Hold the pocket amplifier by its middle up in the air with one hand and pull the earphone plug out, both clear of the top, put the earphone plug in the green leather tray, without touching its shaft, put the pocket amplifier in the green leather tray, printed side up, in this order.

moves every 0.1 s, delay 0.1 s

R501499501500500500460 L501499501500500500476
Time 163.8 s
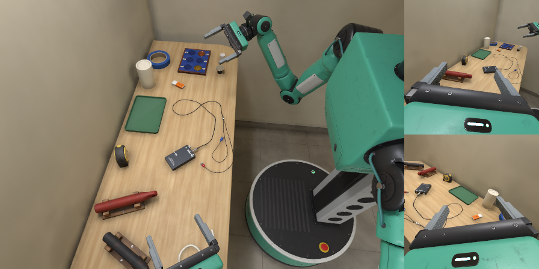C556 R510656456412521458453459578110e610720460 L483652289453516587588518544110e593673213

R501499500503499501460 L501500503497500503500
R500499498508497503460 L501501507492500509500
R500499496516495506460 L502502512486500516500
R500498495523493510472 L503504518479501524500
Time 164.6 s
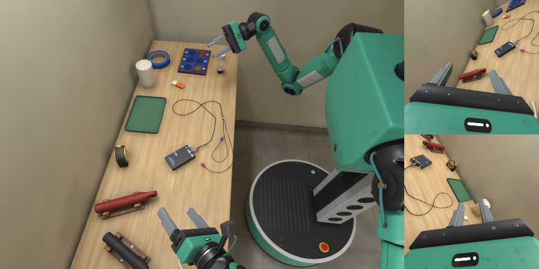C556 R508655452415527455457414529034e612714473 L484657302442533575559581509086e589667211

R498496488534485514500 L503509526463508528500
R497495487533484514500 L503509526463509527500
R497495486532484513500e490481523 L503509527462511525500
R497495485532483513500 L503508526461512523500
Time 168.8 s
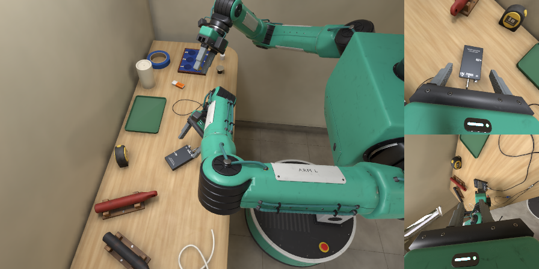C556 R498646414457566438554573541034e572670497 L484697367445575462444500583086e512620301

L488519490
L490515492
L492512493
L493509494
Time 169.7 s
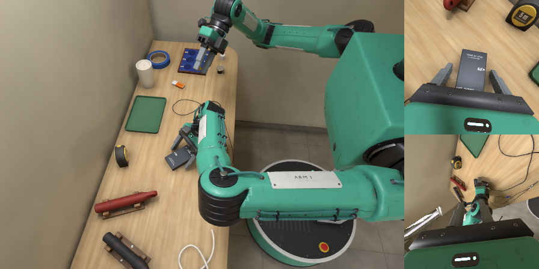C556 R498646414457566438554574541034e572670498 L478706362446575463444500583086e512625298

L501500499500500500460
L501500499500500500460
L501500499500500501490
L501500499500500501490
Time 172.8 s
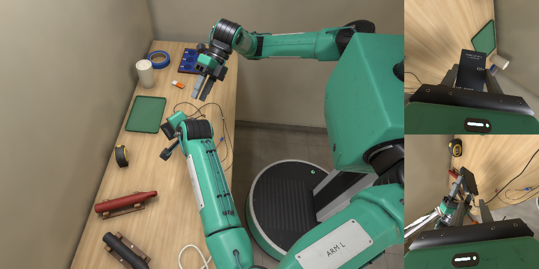C556 R497652385457566439555573540034e558674481 L477671375467570563449431550060e525633251

R501500495 L501496501504500499500
hold
hold
hold
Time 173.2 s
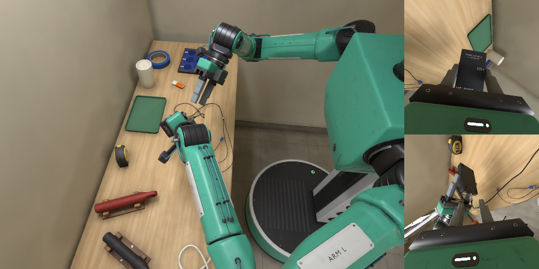C556 R496652383457566438555573540034e557674480 L477670375468567567448429547060e526634250

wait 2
R501499501 L502499501
hold
R502499501 L502499501
hold
R501499500
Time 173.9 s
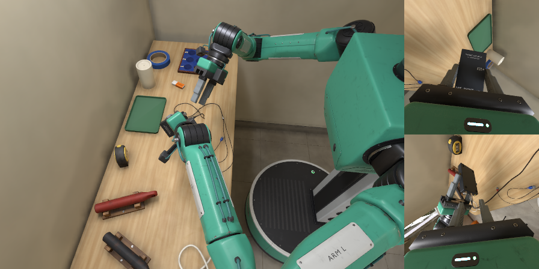C556 R497652384457566438555573540034e557674480 L477670375468567567448429547060e526634250

R500500499
R498503494
R496506489501499501500
R494509485
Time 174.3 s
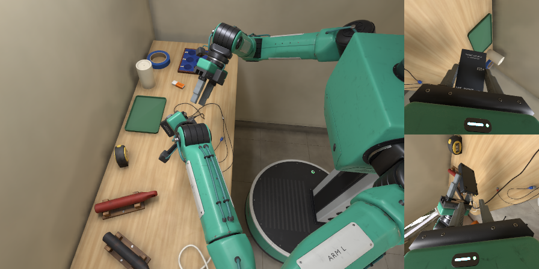C556 R496653382457566438555573540034e556674478 L477670375468567567448429547060e526634250

R492511484501500501500
R493511487
R495508490
R496507492
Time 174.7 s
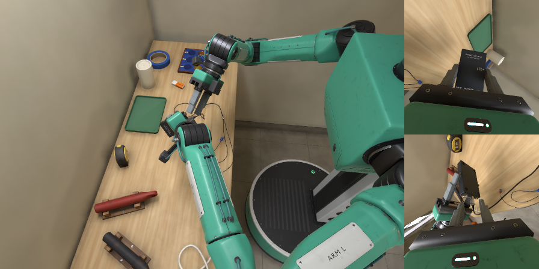C556 R492658376457566439554573542034e554676474 L477670375468567567448429547060e526634250

R497507493
R498504496
hold
hold
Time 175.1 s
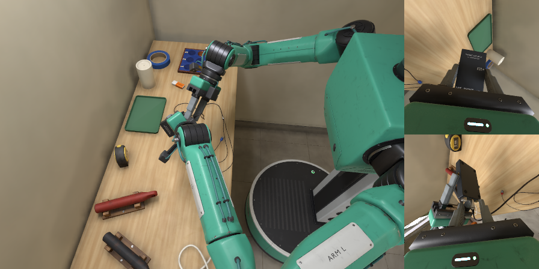C556 R491660374456566439554573542034e554677473 L477670375468567567448429547060e526634250

R502498500500500500466
hold
R501499500
hold
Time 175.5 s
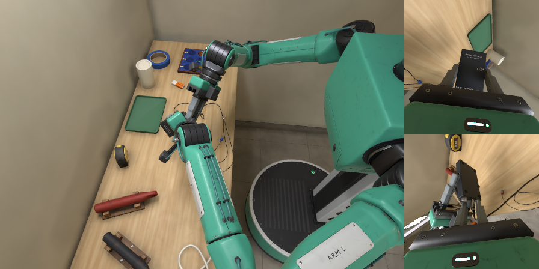C556 R491660374457566439554573542009e554677473 L477670375468567567448429547060e526634250

hold
R503497500
R506495500500500501500
R508493500
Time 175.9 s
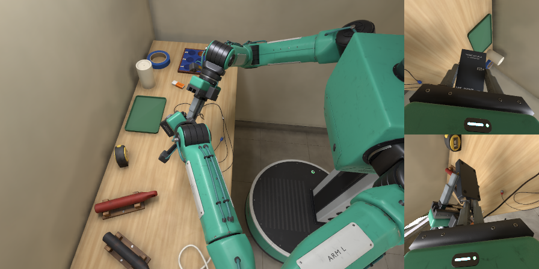C556 R491660374457567439554573542009e554677473 L477670375468567567448429547060e526634250

R510491500
R514489499
R516487499e500499499
R513489500e500500499
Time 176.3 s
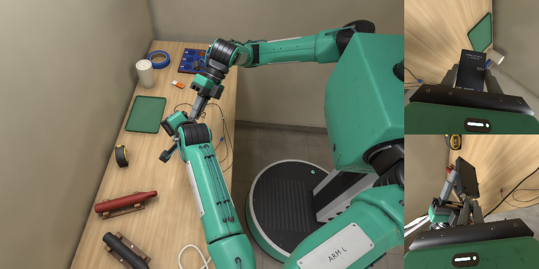C556 R495657373456566439553574542009e554676473 L477670375468567567448429547060e526634250

R510494500
R506497500
R503498500
hold
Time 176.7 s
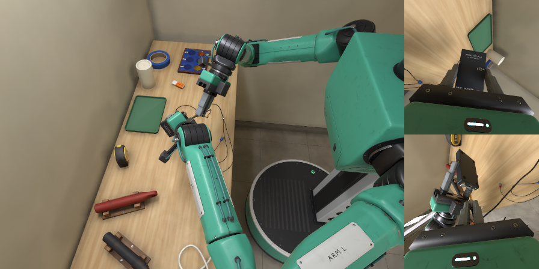C556 R498655374456566439553574542009e554676473 L477670375468567567448429547060e526634250

hold
R500495509 L500500501498502502500
R497492519501499500500 L498501502496504504500
R491494529504498502500 L495503505493505506500
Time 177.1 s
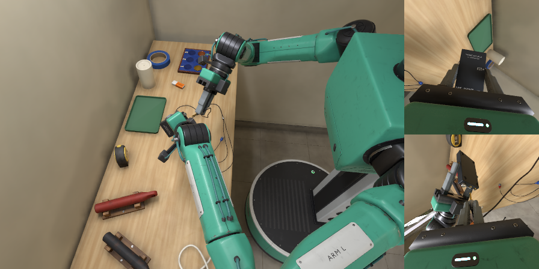C556 R498653377457567439553573543009e555674476 L477671376468568566451429550060e525633251

R484499535508496504500 L493505506491507508500
R478508533512495506500 L491506506490508510500
R475516526514494508500 L491506506489508510500
R475520522515493508500 L491506506488508510500
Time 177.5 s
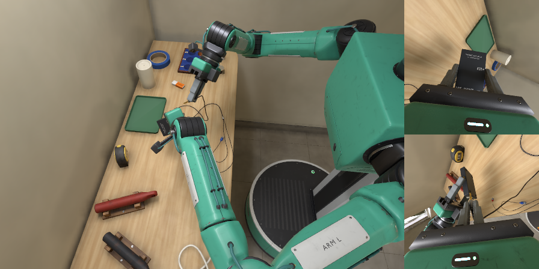C556 R488657391455572447543569558009e557670483 L473674378466573559467432566060e522631258

R474520523516493508500 L491506506489509510500
R474520523516494509500 L490506506489509511500
R474520522516494509500 L490506505489509511500
R474519522516493508500 L491505506489509510500e493489519
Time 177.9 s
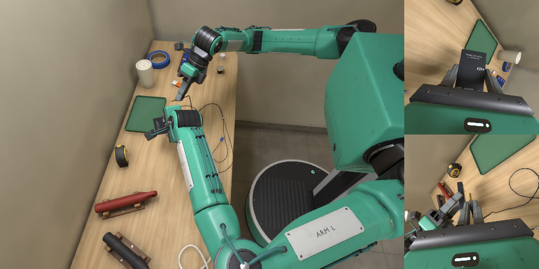C556 R476666401451577460528558577009e557667485 L468677381462577551487441580060e519628265

R474518522516493508500 L491506506488508510500e493490520
R474519522516493509500 L490505506488508510500
R474519522515493509500 L491505506489509510500
R474518522515494508500 L491506505489509510500
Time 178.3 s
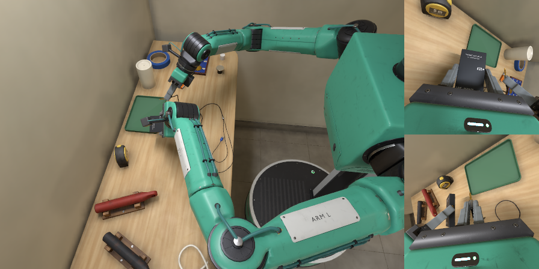C556 R464675410445579473513540591009e557664486 L463680384456579542506456589060e516624272

R474518522516494508500 L490505505489509511500
R474518522516493509500 L490505506489509511500
R474519522516493509500 L490505506489508510500
R474520521515493508500 L491505506489508510500
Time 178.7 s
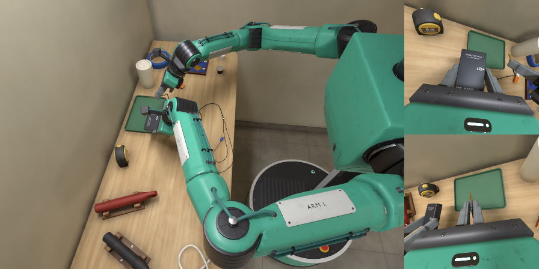C556 R452683420437577486500518598009e556663486 L458683387449579535524474594060e514622280

R474522519514494508500 L491504506489509510500
R478526515511496506500 L491504506489508510500
R484531510507497504500 L491504506490508509500
R490528505 L493503504493506507500
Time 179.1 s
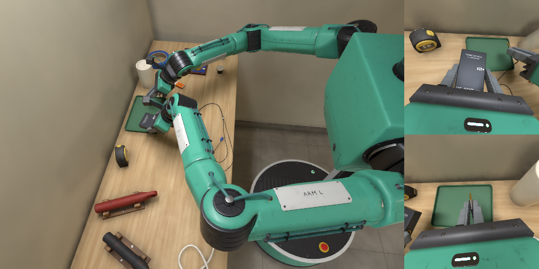C556 R442695427432573494492501600009e556665484 L454686390442576529538494592060e513621287

R494522501501500501500 L496501502495504505500
R498511499 L499499500
hold
hold
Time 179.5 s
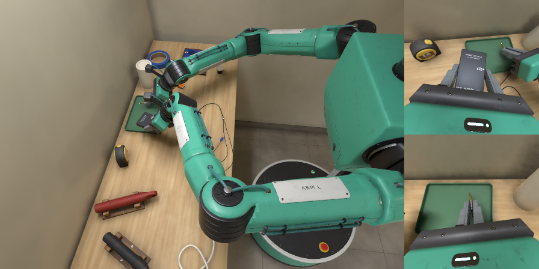C556 R440701428431572494491500600009e556668483 L452687390440575528542500591060e513620289

hold
hold
L501499499500500501500
hold
R501498498
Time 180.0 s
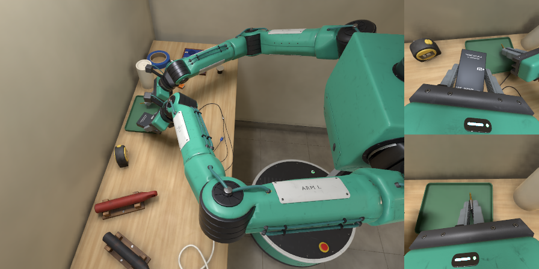C556 R440701428431572494492500600009e556668483 L452687390439575528542500591060e513620289

hold
hold
hold
R500502502
R500505504
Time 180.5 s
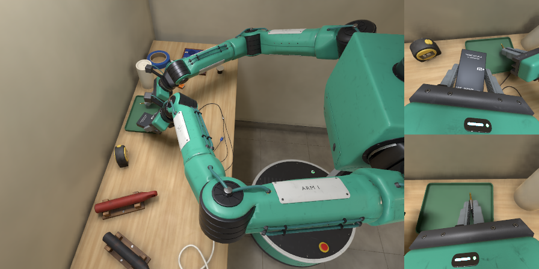C556 R440701428431572494492500600009e556668483 L452687390439575528542500591060e513620289

R501506503500500501500
R501505501
hold
hold
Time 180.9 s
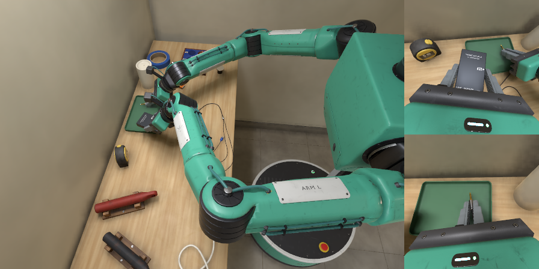C556 R440704429431572494492500600009e557669483 L452687390439575528542500591060e513620289

hold
R501498499500500500517
hold
hold
hold
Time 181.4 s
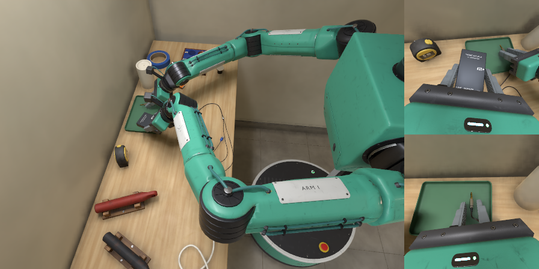C556 R440704429431572494492500600026e557669483 L452687390439575528542500591060e513620289

R503495500
R506487500
R510478501 L499499503500499500500
R514471504 L495501508500498500500
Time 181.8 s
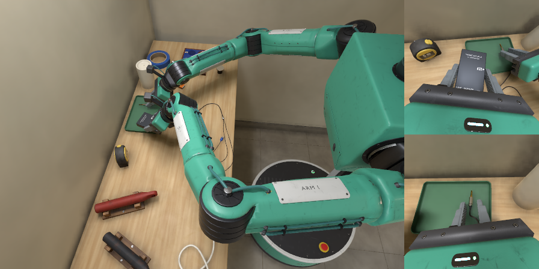C556 R441700429431572494491500600026e557667485 L452687390439575528542500591060e513620290

R520469511500499501500 L490504515500496500500
R526470519500497503500 L484507522500493500500
R531471526500497504500 L481509527500492500500e499511545
R534473530499497504500e534492532 L481510528500492500500
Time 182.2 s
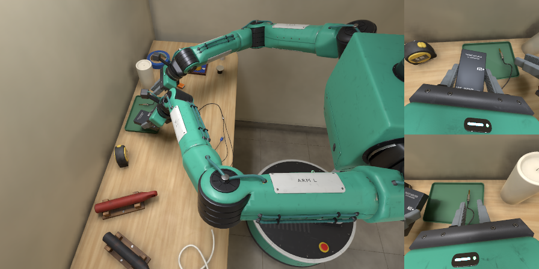C556 R451688435429570492489500599026e566662497 L446690398438575523535500594060e512624304

R534474529499496504500 L483513524501494501500
R532476527500496503500 L487519517501495501500
R527479522500497503500 L491520509
R520484516 L495518503500499500500
